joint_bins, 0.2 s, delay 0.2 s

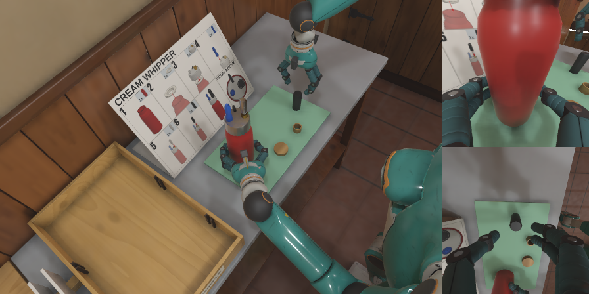R joints 117 55 -121 89 116 -58 -141, 522 -212 122, -1 -1 -100, -100 -9 1, 52, tips 0 -35 146, 12 34 147, -12 34 147. L joints 21 -3 -1 103 -141 52 -132, 551 38 66, 72 -61 -33, -65 -76 0, 69, tips 0 43 145, 12 -43 146, -12 -44 146. Torso joints 467. Base. Camera 187 417 892, 42 -35 -84, -77 -63 -12

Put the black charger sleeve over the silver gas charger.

121 126 129 126 125 133 128 84 128 130 128 128 126 128 128 126 128 128 128 128 128 128 128 128 109 128 128 128 128 128 128 128 128 128 128 128 128 128
